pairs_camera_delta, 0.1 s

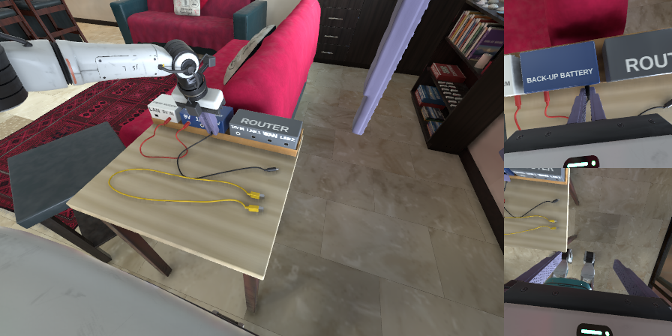R 184 -34 210, 0 66 75, 93 28 -24, 128. L -129 -126 683, 9 42 90, 95 25 -21, 10. Base. Camera 481, 0 -67 -74

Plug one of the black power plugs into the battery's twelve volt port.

R: position x=+0 y=-1 z=+2 rotation rx=-0.2 ry=+0.0 rz=+0.0 | L: position x=+3 y=-8 z=+6 rotation rx=+2.0 ry=+0.7 rz=-0.7 grip=-10 | base forward=+0 left=+0 turn_left=+0.0
